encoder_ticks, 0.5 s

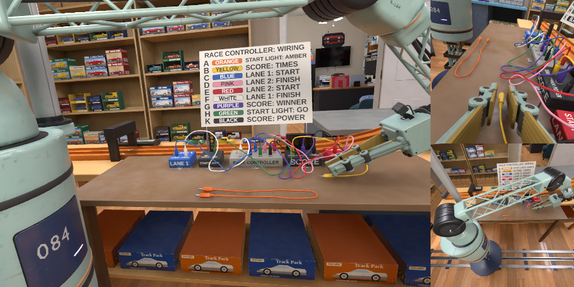R joints -24 81 49 22 109 19, 683 413 37, -88 -1 -47, -1 100 0, 20. Torso joints 200. Base. Camera 458 -312 303, -16 95 -25, 99 15 -7
1780,2972,2603,2294,3286,2261,20,200,0,0,2048

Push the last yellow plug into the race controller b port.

1779,2977,2605,2293,3276,2259,20,200,0,0,2048
